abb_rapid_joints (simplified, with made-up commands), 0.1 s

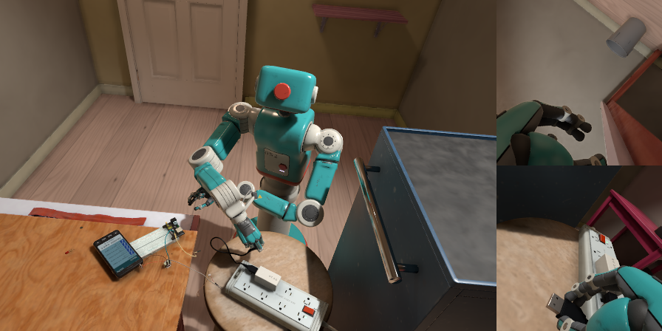R joints 89 8 -60 69 82 -71 -2, 435 74 713, -22 16 -96, 51 86 3, 12, tips 8 21 81, 15 41 83, 5 45 82, -7 27 37, -14 27 34. L joints 61 10 -80 105 -11 -32 -27, 373 -161 682, 92 -37 -15, 37 93 0, 20, tips 10 -16 82, 15 -46 83, 4 -46 83, -7 -26 44, -14 -26 40. Torso joints 90. Camera 953 245 1426, -71 -29 -64, -43 90 6
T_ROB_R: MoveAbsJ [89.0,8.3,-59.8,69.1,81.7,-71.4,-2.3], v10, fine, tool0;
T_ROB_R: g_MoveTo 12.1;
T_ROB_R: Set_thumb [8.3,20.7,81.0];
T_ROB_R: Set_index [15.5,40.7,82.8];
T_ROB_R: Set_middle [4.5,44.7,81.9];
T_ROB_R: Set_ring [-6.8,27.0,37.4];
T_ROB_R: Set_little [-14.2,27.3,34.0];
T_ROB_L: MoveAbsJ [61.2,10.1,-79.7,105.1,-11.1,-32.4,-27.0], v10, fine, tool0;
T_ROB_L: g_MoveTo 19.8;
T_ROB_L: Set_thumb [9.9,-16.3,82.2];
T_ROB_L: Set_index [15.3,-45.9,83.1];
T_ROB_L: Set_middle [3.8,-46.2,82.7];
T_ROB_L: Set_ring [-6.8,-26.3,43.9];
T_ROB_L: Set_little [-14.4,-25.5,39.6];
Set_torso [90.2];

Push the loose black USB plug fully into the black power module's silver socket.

T_ROB_R: MoveAbsJ [90.2,11.8,-59.5,76.7,76.3,-70.2,11.7], v400, fine, tool0;
T_ROB_R: g_MoveTo 0.0;
T_ROB_R: Set_thumb [12.3,33.7,77.0];
T_ROB_R: Set_index [13.8,30.1,78.9];
T_ROB_R: Set_middle [3.6,39.7,79.9];
T_ROB_R: Set_ring [-7.0,27.2,37.5];
T_ROB_R: Set_little [-14.0,27.4,34.0];
T_ROB_L: g_MoveTo 20.1;
T_ROB_L: Set_thumb [10.0,-16.1,82.2];
T_ROB_L: Set_index [15.2,-45.5,83.0];
T_ROB_L: Set_middle [3.7,-46.3,82.8];
T_ROB_L: Set_ring [-6.8,-26.3,43.1];
T_ROB_L: Set_little [-14.2,-25.6,39.7];
